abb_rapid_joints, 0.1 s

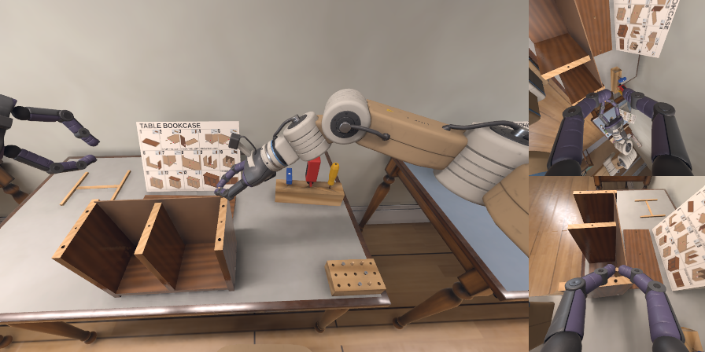R joints 84 11 -80 83 -50 5 166, 430 105 340, 6 76 -65, 100 -9 0, 3, tips 0 -10 146, 0 10 146. L joints 125 77 -89 120 -73 19 -43, 407 328 469, 51 -43 -74, 83 1 56, 16, tips 0 16 146, 0 -16 146. Torso joints 608. Base. Head 0 44. Camera 98 3 701, 72 0 -70, 0 -100 0
T_ROB_R: MoveAbsJ [84.1,10.7,-79.9,83.1,-49.6,4.9,166.3], vmax, fine, tool0;
T_ROB_R: g_MoveTo 2.9;
T_ROB_R: Set_thumb [0.0,-9.9,146.1];
T_ROB_R: Set_index [0.0,9.7,146.2];
T_ROB_L: MoveAbsJ [125.3,76.6,-89.2,120.4,-72.7,18.6,-42.7], vmax, fine, tool0;
T_ROB_L: g_MoveTo 15.9;
T_ROB_L: Set_thumb [0.0,16.4,145.6];
T_ROB_L: Set_index [0.0,-16.1,146.3];
Set_torso [607.8];
Set_base [0.0,0.0,0.0];
Set_head [0.0,44.0];

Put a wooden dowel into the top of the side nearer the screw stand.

T_ROB_R: MoveAbsJ [83.1,10.7,-80.2,83.3,-48.9,4.2,165.5], vmax, fine, tool0;
T_ROB_R: g_MoveTo 0.0;
T_ROB_R: Set_thumb [0.0,-4.2,142.8];
T_ROB_R: Set_index [0.0,-0.1,141.8];
T_ROB_L: MoveAbsJ [125.8,77.1,-88.8,120.5,-73.5,18.7,-43.4], vmax, fine, tool0;
T_ROB_L: g_MoveTo 16.3;
T_ROB_L: Set_thumb [0.0,15.6,145.5];
T_ROB_L: Set_index [0.0,-16.1,146.1];
Set_base [0.1,-0.2,0.0];
